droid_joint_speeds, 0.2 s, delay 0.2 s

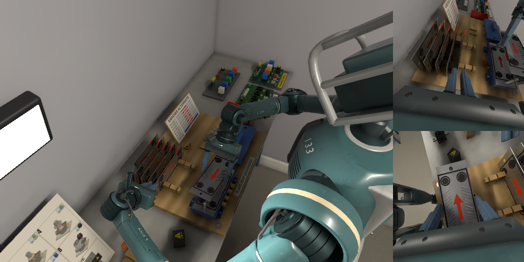R joints 51 26 -65 110 -107 77 -23, 368 31 137, -8 52 -85, 99 10 -4, 76. L joints 28 38 -21 85 -89 77 -66, 510 194 121, 16 -78 -60, -98 -20 0, 10. Torso joints 505. Base. Camera 69 565 946, 41 -57 -71, -80 -60 2

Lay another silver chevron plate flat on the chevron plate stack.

[-0.05, 0.00, -0.03, -0.03, -0.04, -0.05, -0.05, 0.40, 0.00, 0.00, 0.00, 0.00, 0.00, 0.00, 0.00, 0.91, 0.000, 0.000, 0.000, 0.00]
